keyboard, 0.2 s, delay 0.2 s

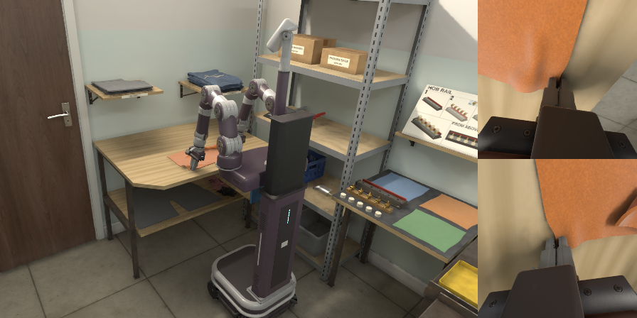R 28 927 2065, -14 99 9, -84 -17 52, 6. L -212 927 1783, -21 98 4, 71 18 -68, 6. Base. Camera 1744, 3 43 90, 100 -6 0

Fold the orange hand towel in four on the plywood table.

R> a1 r17 k1 e1 l2 x6 L> r16 w1 e1 l3 x6
